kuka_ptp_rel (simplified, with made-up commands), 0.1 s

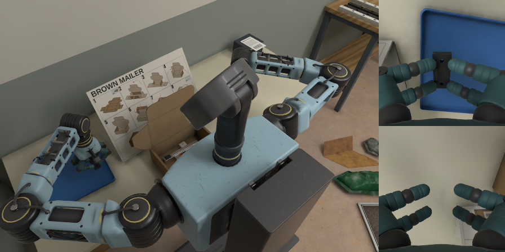R joints 73 92 -67 133 95 -94 -48, 338 -329 908, 0 0 -100, 0 100 0, 29, tips 19 -22 109, 19 23 109, -19 23 109, -19 -23 109. L joints 85 55 -88 104 87 -89 -38, 471 235 852, 0 0 -100, -5 100 0, 13, tips 19 15 108, 19 -15 108, -19 -15 108, -19 15 107. Torso joints 610. Base. Camera -206 296 1720, 53 -39 -75, -61 -79 -2

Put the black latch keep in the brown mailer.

R: PTP_REL {A1 -0.20, A2 0.02, A3 -0.20, A4 0.01, A5 -0.26, A6 0.29, A7 -0.03}
R: GRIP(29.0)
L: PTP_REL {A1 1.62, A2 0.57, A3 1.01, A4 3.29, A5 1.89, A6 -1.85, A7 2.80}
L: GRIP(0.4)
SET_torso({t1 1.8})
